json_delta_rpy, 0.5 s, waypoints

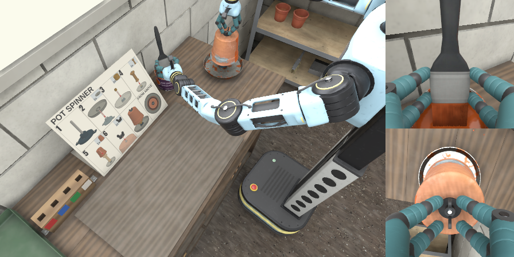R 590 -59 234, 0 0 -100, 95 32 0, 15, tips 19 -16 131, 19 16 131, -19 16 131, -19 -16 131. L 745 195 122, 90 -37 -25, -38 -93 0, 44, tips 19 30 131, 19 -30 131, -19 -30 130, -19 31 131. Base. Camera 83 757 935, 35 -40 -85, -76 -65 -1

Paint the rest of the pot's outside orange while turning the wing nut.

{"right": {"position": {"x": 0.1, "y": 0.0, "z": 0.0}, "grip": 0.00, "thumb": {"thumb_x": 0.0, "thumb_y": 10.3, "thumb_z": 0.1}, "index": {"index_x": 0.0, "index_y": -9.6, "index_z": 0.0}, "middle": {"middle_x": 0.0, "middle_y": -6.8, "middle_z": 0.0}, "ring": {"ring_x": 0.0, "ring_y": 10.2, "ring_z": -0.5}}, "left": {"position": {"x": 12.9, "y": -4.6, "z": 53.7}, "grip": 0.26, "thumb": {"thumb_x": 0.0, "thumb_y": -23.4, "thumb_z": -6.9}, "index": {"index_x": 0.0, "index_y": 37.2, "index_z": -16.6}, "middle": {"middle_x": 0.0, "middle_y": 36.2, "middle_z": -14.8}, "ring": {"ring_x": 0.0, "ring_y": -36.5, "ring_z": -14.8}}, "base": {"forward": 0.0, "left": -0.1, "turn_left": 0.0}}
